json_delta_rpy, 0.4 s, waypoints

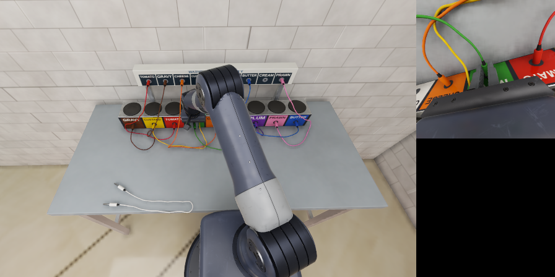R 618 223 822, 17 0 -98, -2 100 0, 12. Base. Head 0 55. Camera 11 154 1571, 58 0 -82, 0 -100 0

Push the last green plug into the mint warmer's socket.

{"arm": {"position": {"x": 1.7, "y": 0.9, "z": 0.9}, "rotation": {"roll": 0.4, "pitch": -1.9, "yaw": 0.0}, "grip": 0.25}, "base": {"forward": 1.0, "left": 0.0, "turn_left": -0.1}}
